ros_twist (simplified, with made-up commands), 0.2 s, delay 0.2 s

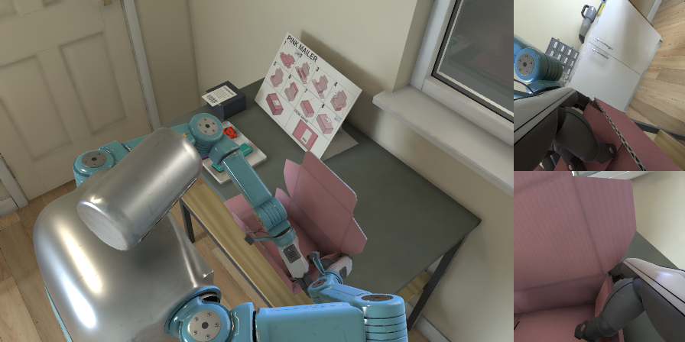R 515 -114 49, 17 80 -58, 93 -33 -17, 75, tips 16 2 125, 21 92 126, 5 92 125. L 420 -126 38, 28 -14 -95, 21 97 -8, 63, tips 13 -17 124, 21 -97 127, 4 -92 125. Base. Camera -59 -551 1173, 41 54 -74, 80 -61 0

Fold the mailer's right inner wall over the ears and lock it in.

right_twist: {linear: {x: 0.000, y: 0.000, z: 0.000}, angular: {x: 0.00, y: 0.00, z: 0.00}}
right_gripper: {position: 0.074}
right_thumb: {thumb_x: 0.000, thumb_y: 0.000, thumb_z: 0.000}
right_index: {index_x: 0.000, index_y: 0.000, index_z: 0.000}
right_middle: {middle_x: 0.000, middle_y: 0.000, middle_z: 0.000}
left_twist: {linear: {x: 0.000, y: 0.000, z: 0.000}, angular: {x: 0.00, y: 0.00, z: 0.00}}
left_gripper: {position: 0.042}
left_thumb: {thumb_x: 0.000, thumb_y: 0.000, thumb_z: 0.000}
left_index: {index_x: -0.004, index_y: 0.036, index_z: 0.003}
left_middle: {middle_x: 0.003, middle_y: 0.002, middle_z: 0.008}
cmd_vel: {linear: {x: 0.000, y: 0.000}, angular: {z: 0.00}}
